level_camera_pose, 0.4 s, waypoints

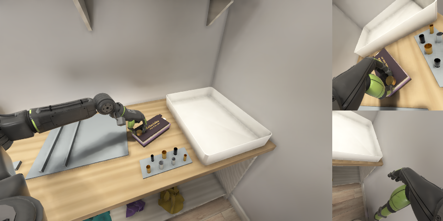R 418 303 126, 0 100 0, 39 0 92, 96, tips 15 -12 123, 21 106 124, 4 106 125, -13 107 122, -28 104 102. L -133 476 455, 1 100 -1, -80 0 -60, 20, tips 14 -29 124, 25 -65 126, 6 -63 125, -10 -42 56, -22 -41 51. Base. Camera 545, 0 61 79, 100 0 0
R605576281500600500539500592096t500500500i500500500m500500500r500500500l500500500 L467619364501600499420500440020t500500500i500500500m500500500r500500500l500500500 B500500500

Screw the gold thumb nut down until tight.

L467619364501600499400501504005t502485496i498511497m501505498r499499499l500499499
